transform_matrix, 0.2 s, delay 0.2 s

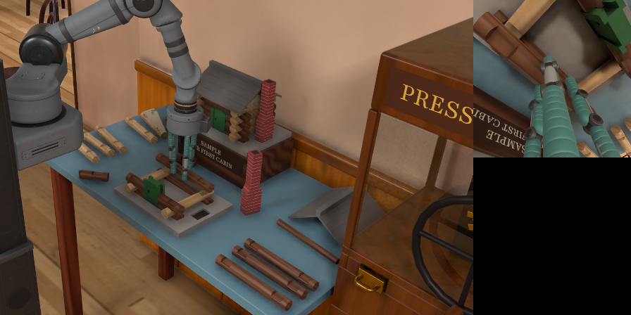R 439 -121 77, -1 1 -100, -100 1 1, 39. Base. Camera -585 -1221 997, 65 57 -50, 69 -73 7
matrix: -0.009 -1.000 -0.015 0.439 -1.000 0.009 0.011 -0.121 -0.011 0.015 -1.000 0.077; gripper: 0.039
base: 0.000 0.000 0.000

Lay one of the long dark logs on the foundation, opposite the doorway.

matrix: -0.009 -1.000 -0.017 0.439 -1.000 0.009 0.012 -0.121 -0.011 0.017 -1.000 0.058; gripper: 0.029
